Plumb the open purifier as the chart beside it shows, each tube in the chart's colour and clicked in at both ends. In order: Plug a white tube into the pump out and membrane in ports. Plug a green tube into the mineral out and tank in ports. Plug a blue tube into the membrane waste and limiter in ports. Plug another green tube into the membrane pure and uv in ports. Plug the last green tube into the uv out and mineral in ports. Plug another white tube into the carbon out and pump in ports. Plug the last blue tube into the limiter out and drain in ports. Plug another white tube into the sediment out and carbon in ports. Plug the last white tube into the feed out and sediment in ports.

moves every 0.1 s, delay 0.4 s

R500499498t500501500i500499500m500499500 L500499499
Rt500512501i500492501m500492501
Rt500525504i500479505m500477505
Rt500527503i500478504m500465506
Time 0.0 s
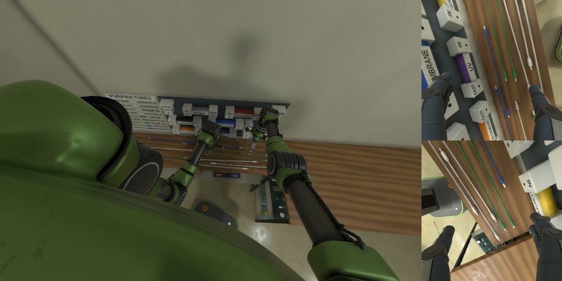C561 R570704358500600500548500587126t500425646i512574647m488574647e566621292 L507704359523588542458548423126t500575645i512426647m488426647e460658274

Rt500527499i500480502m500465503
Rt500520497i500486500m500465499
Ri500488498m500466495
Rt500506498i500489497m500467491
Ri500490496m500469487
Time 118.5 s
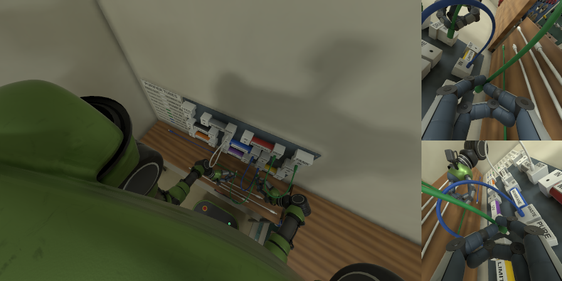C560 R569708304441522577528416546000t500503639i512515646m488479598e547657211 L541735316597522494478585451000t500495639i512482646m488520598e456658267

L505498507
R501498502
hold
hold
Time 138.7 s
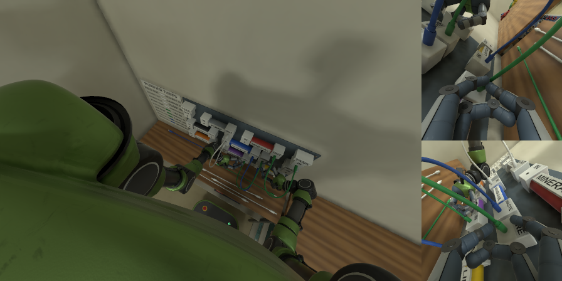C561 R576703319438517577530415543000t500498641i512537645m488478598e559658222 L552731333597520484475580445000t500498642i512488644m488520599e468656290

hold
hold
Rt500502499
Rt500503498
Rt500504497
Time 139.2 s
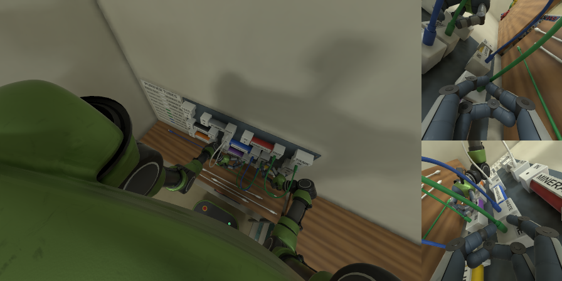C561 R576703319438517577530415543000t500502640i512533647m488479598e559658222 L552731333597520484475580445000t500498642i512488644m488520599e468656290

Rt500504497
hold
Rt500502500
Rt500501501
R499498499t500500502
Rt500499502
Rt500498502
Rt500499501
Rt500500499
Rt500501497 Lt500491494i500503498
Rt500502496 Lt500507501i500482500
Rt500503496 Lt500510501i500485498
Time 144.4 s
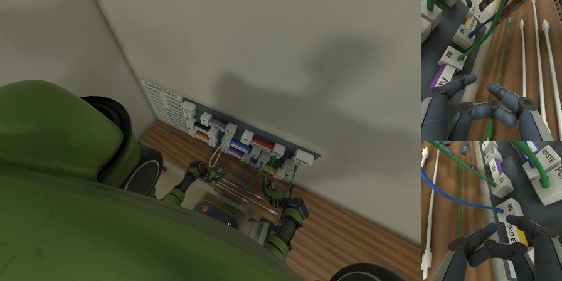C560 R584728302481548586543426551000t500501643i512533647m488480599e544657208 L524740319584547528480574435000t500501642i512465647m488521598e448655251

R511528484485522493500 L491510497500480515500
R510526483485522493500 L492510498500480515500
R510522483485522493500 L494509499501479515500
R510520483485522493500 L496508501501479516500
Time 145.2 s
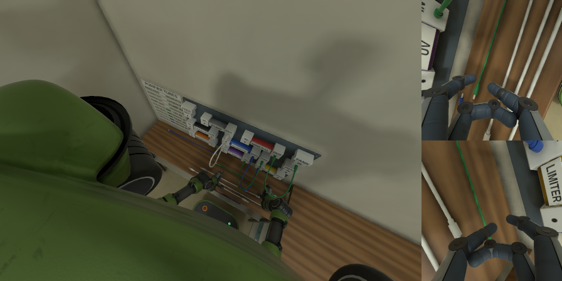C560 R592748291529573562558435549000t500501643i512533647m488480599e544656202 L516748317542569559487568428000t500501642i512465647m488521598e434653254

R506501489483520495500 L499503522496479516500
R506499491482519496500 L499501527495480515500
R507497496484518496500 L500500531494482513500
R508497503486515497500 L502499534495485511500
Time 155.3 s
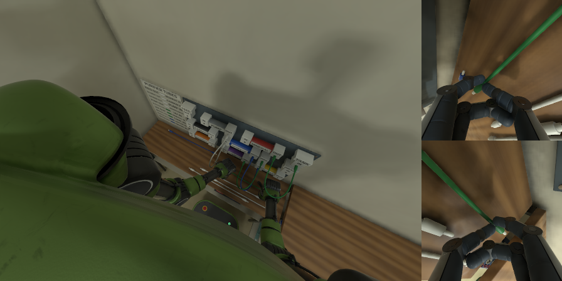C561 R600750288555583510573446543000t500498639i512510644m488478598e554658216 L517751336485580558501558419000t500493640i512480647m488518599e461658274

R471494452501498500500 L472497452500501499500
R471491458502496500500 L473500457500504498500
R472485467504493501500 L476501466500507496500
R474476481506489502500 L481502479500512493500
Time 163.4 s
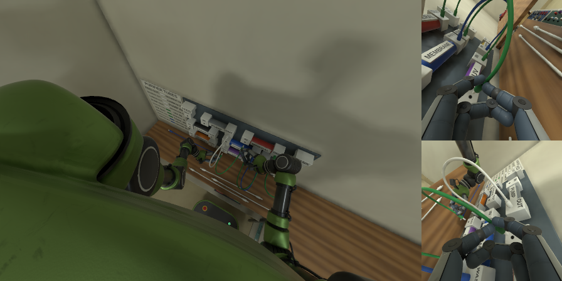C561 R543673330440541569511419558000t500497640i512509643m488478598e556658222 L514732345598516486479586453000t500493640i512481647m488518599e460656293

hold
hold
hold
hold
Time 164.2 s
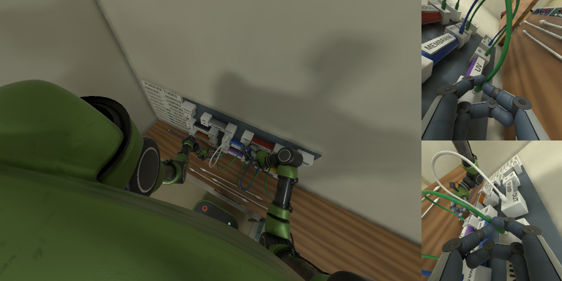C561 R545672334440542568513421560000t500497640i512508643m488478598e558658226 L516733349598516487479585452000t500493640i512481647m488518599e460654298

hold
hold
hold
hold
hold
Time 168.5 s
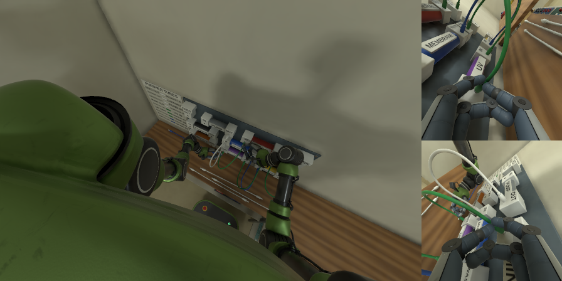C560 R547672337439542568513421560000t500495640i512507643m488478598e559657231 L518733352598516486479585452000t500494641i512482647m488518599e462653303

R509501514
R509501512
L508500514500498501500
hold
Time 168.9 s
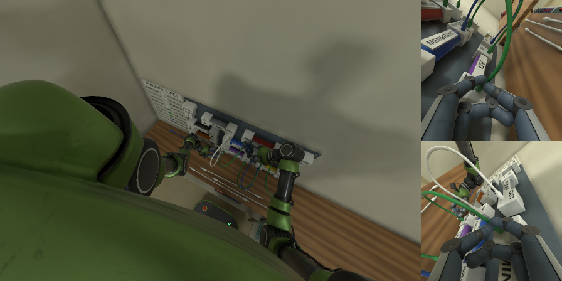C560 R549672340439542567512421560000t500494641i512505642m488478598e561657235 L519732355598516485479585452000t500495641i512483646m488519599e463651309

hold
R503501501 L502500504
R498501493 L497500496
R497501491 L497500494
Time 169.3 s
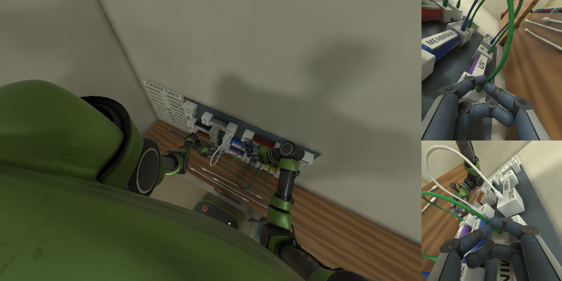C560 R549672341438542567512421560000t500493641i512505642m488478598e562657237 L520732356598516485479585452000t500495641i512483646m488519599e464651310

hold
R499500494 L499499497
R500500497 L500499499
L501499500
hold
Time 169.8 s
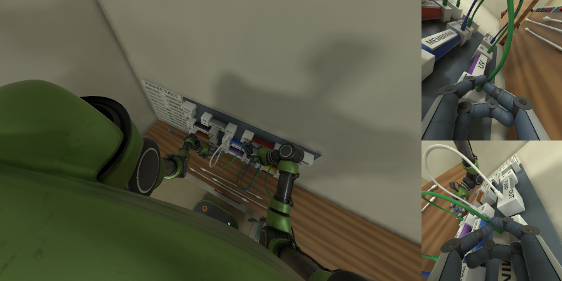C561 R547672337440542568513421560000t500495641i512507643m488478598e559657229 L517732352598516487479585452000t500494641i512483646m488519599e461653301

hold
R500499497500500500500
hold
hold
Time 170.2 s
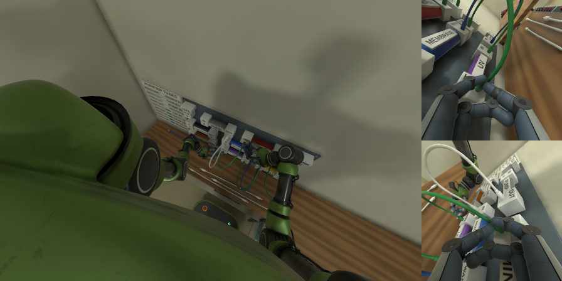C561 R547672337440542568513421560000t500496640i512507643m488478598e559657229 L517732352598516487479585452000t500494641i512483646m488519599e461653301

Rt500496502i500505500
Rt500493503i500519501
Rt500491504i500516499
Rt500491504i500518500
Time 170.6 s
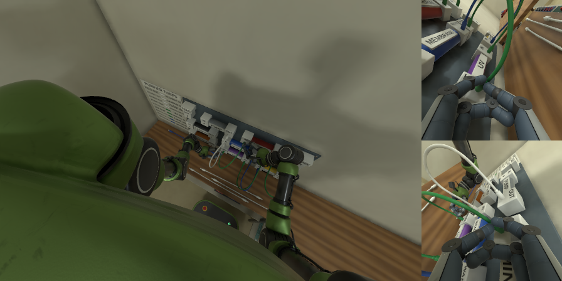C561 R547672337440542569513421560000t500496641i512507643m488478598e558657229 L517732352598516487479585452000t500494641i512483646m488519599e461653301

R500500499t500503500i500518501
Rt500511497i500513503
Rt500514495i500507503
Rt500512495i500501502
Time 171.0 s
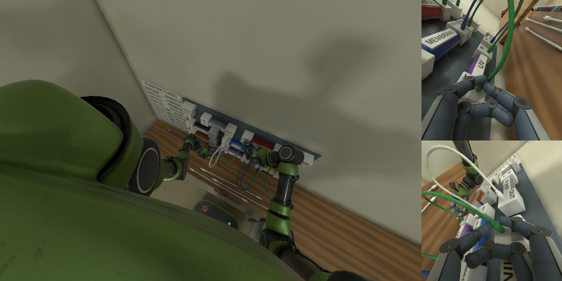C561 R547672337440542568513421560000t500488644i512523643m488478598e558657229 L517732352598516487479585452000t500494641i512483646m488519599e461653301

Rt500516492
Rt500518490
Rt500520488
Rt500520486
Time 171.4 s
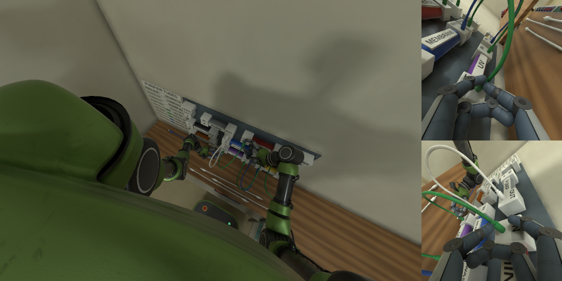C561 R547672336440542568513421560000t500498641i512535646m488478598e558657229 L517732352598516487479585452000t500494641i512483646m488519599e461653301

Rt500519486
Rt500518486
Rt500517486 Lt500495496i500507497
Lt500512501i500480500
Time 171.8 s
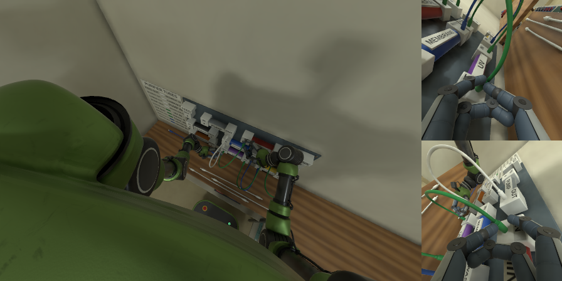C561 R547673336440543568513422561000t500503640i512535646m488479598e558657229 L517732352598516487479585452000t500494641i512483646m488519599e461653301

Rt500515486 Li500481499
Rt500514487 Li500481499
Rt500513488 Li500487499
Rt500513490 Li500497501
Rt500513492 Li500502501
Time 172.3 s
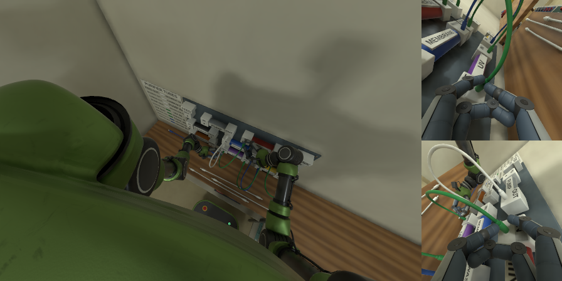C561 R547674336440543568513422561000t500504638i512535646m488479598e558657229 L517732352598516487479585452000t500502641i512471646m488521598e461653301

Rt500513494 Li500505501
Rt500513495
hold
hold
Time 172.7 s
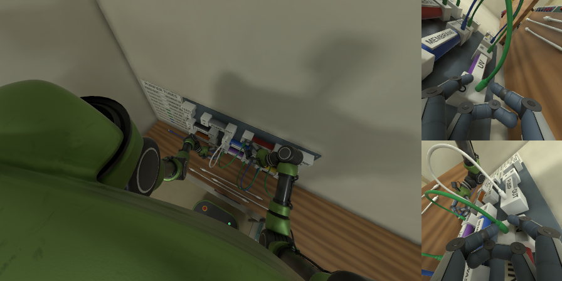C561 R547673336440543568513422561000t500503638i512535646m488479598e558657228 L517732352598516487479585452000t500506642i512462646m488522598e461653301

Rt500513492
Rt500513491
hold
hold
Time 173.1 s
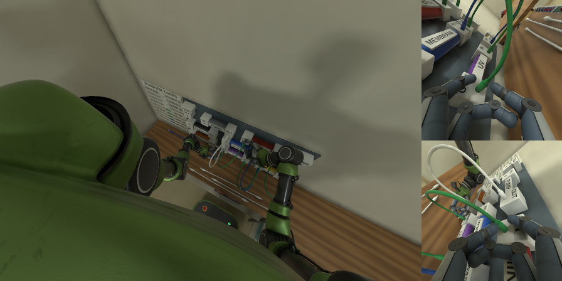C561 R547673336440543568513422561000t500503640i512535646m488480599e558657229 L517732352598516487479585452000t500506642i512466647m488522598e461653301

R502493495 L492498498
R503490488 L485496496
R502489477501501500500 L478495490
R498491467500502500500 L475495483500499501500
R492503459498505499500t500507495 L475498478500496504500
R488511457497508498500 L477503477499493507500
R486521458495513496500 L482507481499489511500
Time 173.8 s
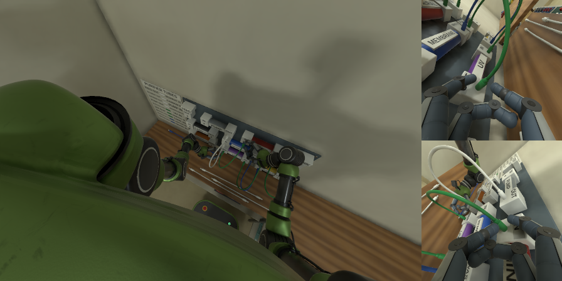C561 R547671333440542568513421560000t500509636i512535646m488481598e558658226 L514732351598517487479585452000t500506642i512466647m488522598e460654298

R486528460493516495500 L486511486498486514500
R487533462491519494500 L490513491498484517500
R489535463490520494500 L492514494497482518500
R489537464490520494500 L494514495498481519500
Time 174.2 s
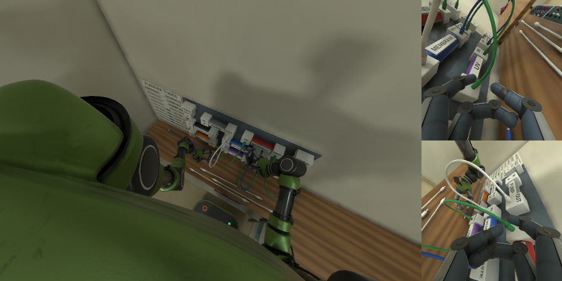C561 R545673322446545571516423561000t500510635i512535646m488481598e554658213 L507732346597523493477584450000t500506642i512466647m488522598e458657287

R490537465489520494500 L494513495498481519500
R490538465489519494500 L495513493498481519500
R490537465489519494500 L495513493498481519500
R491538465489519494500 L494513492498480519500
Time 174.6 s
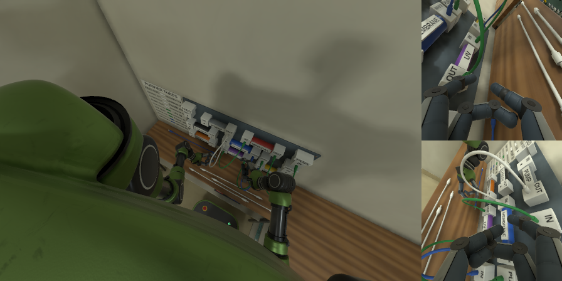C561 R542684311465556575525428565000t500510635i512535646m488481598e552655196 L504737344591540509471577443000t500506642i512466647m488522598e459658274

R491538465489519494500 L493512492498480519500
R492539465489520495500 L491511491499480518500
R492540464489520495500 L489511490499480518500
R494541465489520494500 L485510487500479518500
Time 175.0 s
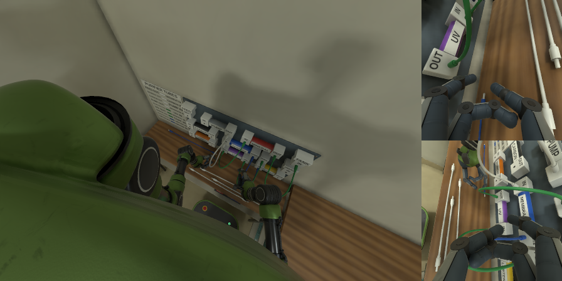C560 R539697300485566573534434567000t500510635i512535646m488481598e557652185 L502742343577558525469569435000t500506642i512466647m488522598e458658264

R496542465489520494500 L481509484500479517500
R499543467489521493500 L476507482501478516500
R502544469489522493500 L471506481501478515500
R505545474489523493500 L467505479501478515500
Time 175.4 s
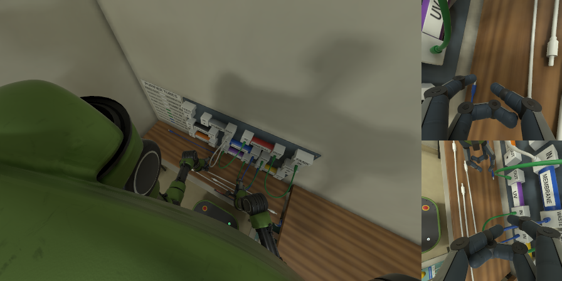C560 R537709289504575566544439566000t500510635i512535646m488481598e566650182 L498746340557572539470562428000t500506642i512466647m488522598e455657256

R508546479490524493500 L463504478501478514500
R512546484490524492500 L461503478502478514500
R514546489490524491500 L460502478502478513500
R516545492491523491500 L460502478502478513500
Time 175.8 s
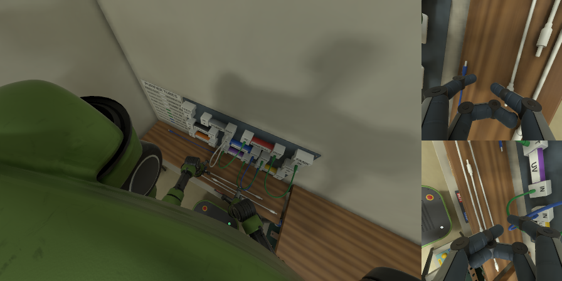C560 R538723280524581554554443561000t500510635i512535646m488481598e572650186 L490749335533580550478558422000t500506642i512466647m488522598e450655248

R517543496491523491500 L462502480502479512500
R518539501492521492500 L468502486502481511500
R519533507493518493500 L476502493502484509500
R518526512495513495500 L486504502502488507500
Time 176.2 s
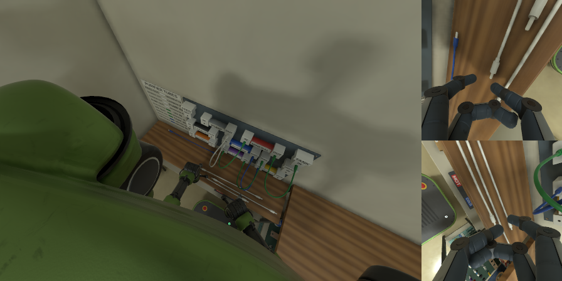C560 R543740275546582534565443551000t500510635i512535646m488481598e570653194 L475750327506582557490557419000t500506642i512466647m488522598e446652241

R516520515497508497500 L494506508501492505500
R511516513 L500508510
R508512510 L503508509
R504508506500501500500 L503506505
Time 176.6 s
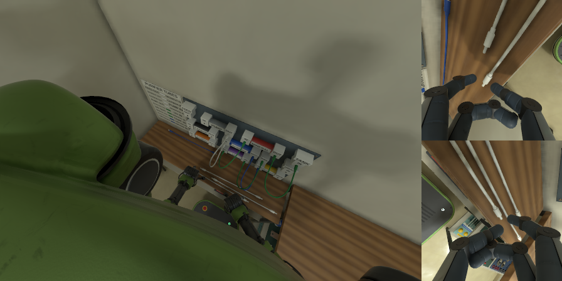C560 R549750277557580519569441542000t500510635i512535646m488481598e563656203 L468751325488581558498558419000t500506642i512466647m488522598e444651239

R502504503
L501501501
hold
hold
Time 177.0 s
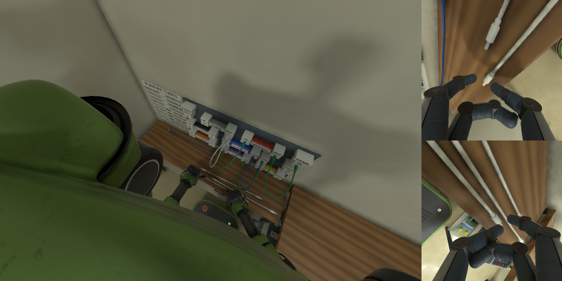C561 R551754279558580517570441541000t500510635i512535646m488481598e560657207 L468753328485580558499558419000t500506642i512466647m488522598e445653243

Rt500502499
Rt500497502
Rt500495503
hold
Rt500498501
hold
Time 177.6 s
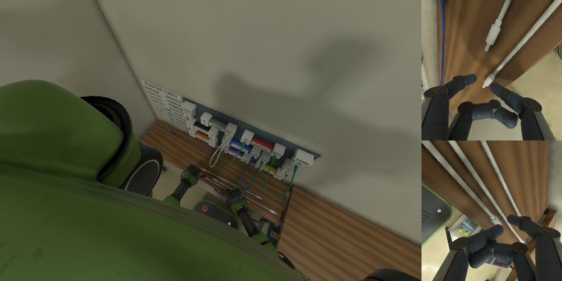C560 R552754280558580516570441541000t500508636i512535646m488481598e560657208 L468753328485580558499558419000t500506642i512466647m488522598e446653244

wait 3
Lt500491497
Lt500490497
Lt500491497
hold
hold
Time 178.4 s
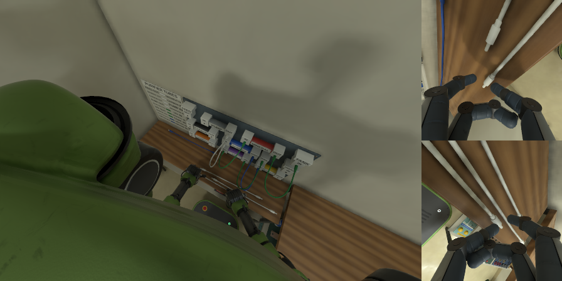C560 R552754280558580516570441541000t500503639i512535646m488479598e560657208 L468753328485580558499558419000t500505642i512466647m488522598e446653244

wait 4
R501504500 L500505500
R501508501500499500500 L501511500
R502512501 L501515500
R501513502 L501515500
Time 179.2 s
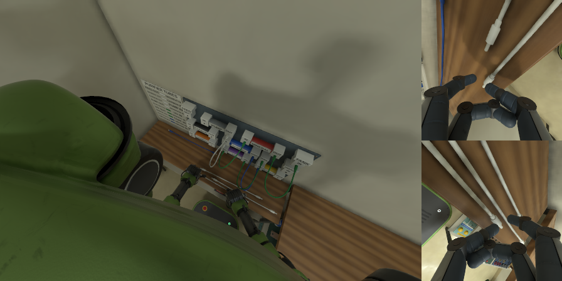C560 R552754280558580516570441541000t500503639i512535646m488479598e560657208 L468753328485580558499558419000t500498640i512466647m488521598e446653244

R501512501 L501514500
R500510501 L500511500
R500507500 L500508499
R500504499 L500504499
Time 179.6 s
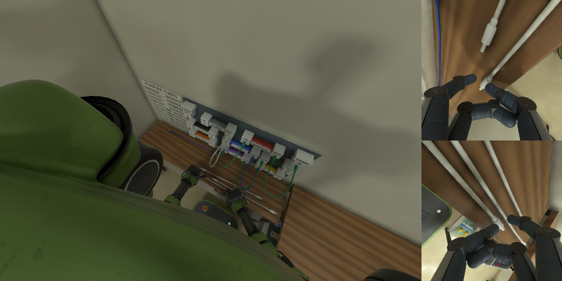C560 R552757280558580517570441541000t500503639i512535646m488479598e559658209 L468757328485580558499558419000t500498640i512466647m488521598e446653246

hold
Rt500499501
Rt500499502 Lt500502502
Rt500498503 L500501500500499500500t500503502
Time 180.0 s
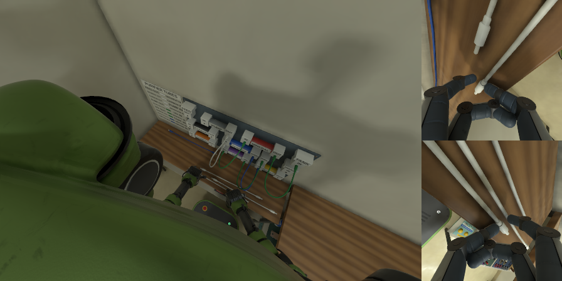C560 R552760281558580517570441541000t500504638i512535646m488479598e558658211 L469760328485580558499558419000t500495638i512466647m488520598e447654247

Rt500497503 Lt500504503
Rt500496503 Lt500505504
Rt500495503 L500501500500500500500t500506504
Rt500494503 Lt500507505
L499500500t500508505
Rt500493503 L499499500
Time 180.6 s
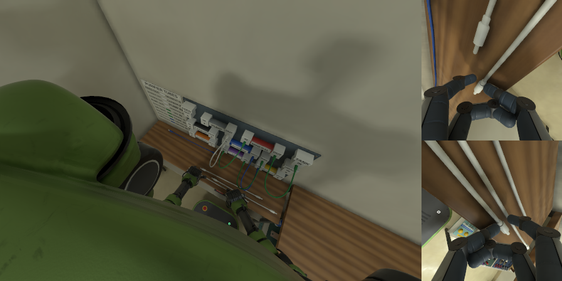C560 R552760281558580517570441541000t500505639i512535646m488480598e558658211 L469760329485580558500559419000t500495638i512466647m488520598e447654248

L499501500t500508504
L499503500
Rt500493504 Lt500505502
Lt500504501
hold
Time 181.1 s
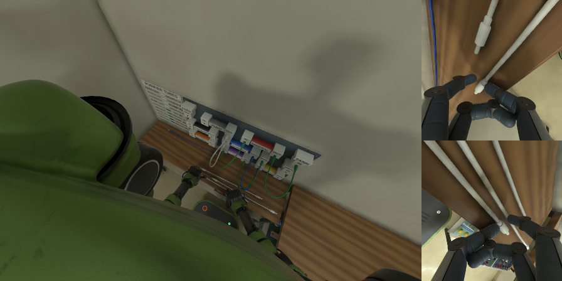C560 R552760281558580517570441541000t500504638i512535646m488479598e558658211 L468759329485580558499559419000t500497640i512466647m488520598e447654247

Rt500493505 Lt500504502
Lt500503503
Lt500503504
Rt500496503i500492500
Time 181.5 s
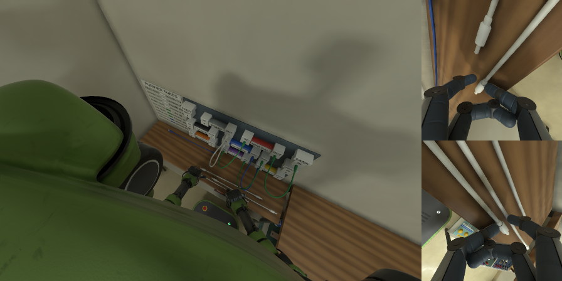C560 R552760281558580517570441541000t500504638i512535646m488479598e558658211 L468759329485580558499559419000t500496638i512466647m488521598e447654248

Rt500499501i500481501 Lt500504505
Rt500503497i500476497
Rt500505496i500476495
Rt500507494i500473490 Lt500505503
Rt500508494i500472488 Lt500506501
